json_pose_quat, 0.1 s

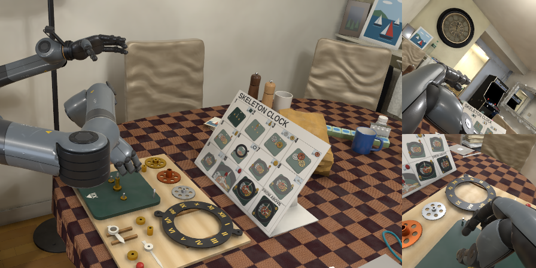R 499 -206 108, 42 18 -89, 17 -98 -11, 11, tips 17 27 124, 25 66 125, 6 44 75, -13 40 66. L 581 99 358, 21 -98 -3, -94 -19 -30, 96, tips 17 13 122, 29 -106 123, 6 -107 125, -18 -107 121. Base. Camera -12 -1092 736, 59 68 -44, 79 -61 11
{"right": {"position": [0.499, -0.206, 0.108], "rotation": [0.075, -0.970, -0.070, -0.221], "gripper": 0.011, "thumb": [0.017, 0.027, 0.124], "index": [0.025, 0.066, 0.125], "middle": [0.006, 0.044, 0.075], "ring": [-0.013, 0.040, 0.066]}, "left": {"position": [0.581, 0.099, 0.358], "rotation": [0.353, 0.484, -0.531, 0.599], "gripper": 0.096, "thumb": [0.017, 0.013, 0.122], "index": [0.029, -0.106, 0.123], "middle": [0.006, -0.107, 0.125], "ring": [-0.018, -0.107, 0.121]}, "base": [0.000, 0.000, 0.000]}

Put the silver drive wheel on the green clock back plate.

{"right": {"position": [0.526, -0.219, 0.101], "rotation": [0.065, -0.970, -0.137, -0.187], "gripper": 0.012, "index": [0.026, 0.067, 0.125]}}
